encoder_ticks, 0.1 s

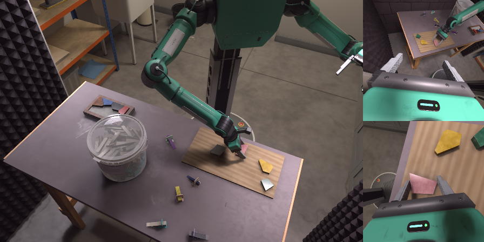R joints 74 38 -108 92 -85 34 -33, 592 -94 32, 10 54 -84, 98 -19 -1, 71. L joints 32 51 -1 112 -84 89 -24, 555 318 386, 34 -71 -62, -88 -47 5, 110. Torso joints 813. Base. Camera 1322 -503 1149, -65 10 -76, 15 99 0
2891,2478,824,3091,1082,2432,1671,71,2417,2630,2033,3321,1094,3062,1771,110,813,0,0,2048

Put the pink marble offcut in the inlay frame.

2921,2485,805,3112,1090,2430,1687,68,2417,2631,2033,3322,1095,3062,1771,110,813,0,0,2048
